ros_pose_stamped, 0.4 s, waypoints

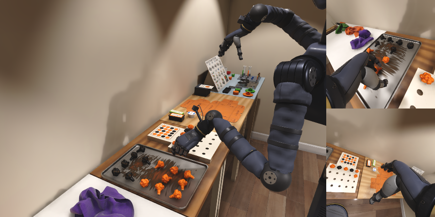R 440 34 477, 0 0 -100, 100 0 0, 96, tips 15 -12 123, 21 106 124, 4 106 125, -13 107 122, -28 104 102. L 412 388 89, 35 -8 -93, -21 -98 1, 30, tips 15 -16 124, 15 -78 125, 6 -44 74, -10 -40 66, -22 -39 60. Base. Camera -187 1017 673, 69 -60 -40, -66 -75 1
right_pose: {position: {x: 0.4396, y: 0.0343, z: 0.4765}, orientation: {x: -0.707, y: -0.707, z: 0.000, w: 0.001}}
right_gripper: {position: 0.0960}
right_thumb: {thumb_x: 0.0149, thumb_y: -0.0120, thumb_z: 0.1231}
right_index: {index_x: 0.0211, index_y: 0.1056, index_z: 0.1242}
right_middle: {middle_x: 0.0039, middle_y: 0.1063, middle_z: 0.1253}
right_ring: {ring_x: -0.0125, ring_y: 0.1067, ring_z: 0.1216}
right_little: {little_x: -0.0281, little_y: 0.1044, little_z: 0.1022}
left_pose: {position: {x: 0.4122, y: 0.3877, z: 0.0895}, orientation: {x: 0.978, y: -0.103, z: 0.179, w: 0.022}}
left_gripper: {position: 0.0302}
left_thumb: {thumb_x: 0.0150, thumb_y: -0.0156, thumb_z: 0.1241}
left_index: {index_x: 0.0150, index_y: -0.0780, index_z: 0.1253}
left_middle: {middle_x: 0.0065, middle_y: -0.0438, middle_z: 0.0743}
left_ring: {ring_x: -0.0101, ring_y: -0.0401, ring_z: 0.0659}
left_little: {little_x: -0.0216, little_y: -0.0394, little_z: 0.0595}
base: {forward: 0.0000, left: 0.0000, turn_left: 0.000}

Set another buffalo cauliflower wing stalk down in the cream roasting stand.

right_pose: {position: {x: 0.4397, y: 0.0343, z: 0.4762}, orientation: {x: -0.707, y: -0.707, z: 0.000, w: 0.000}}
left_pose: {position: {x: 0.3874, y: 0.4427, z: 0.0599}, orientation: {x: 0.977, y: -0.057, z: 0.207, w: 0.011}}
left_gripper: {position: 0.0300}
left_thumb: {thumb_x: 0.0150, thumb_y: -0.0164, thumb_z: 0.1241}
left_middle: {middle_x: 0.0057, middle_y: -0.0438, middle_z: 0.0741}
left_ring: {ring_x: -0.0102, ring_y: -0.0407, ring_z: 0.0652}
left_little: {little_x: -0.0211, little_y: -0.0395, little_z: 0.0593}
base: {forward: -0.0002, left: 0.0000, turn_left: 0.000}
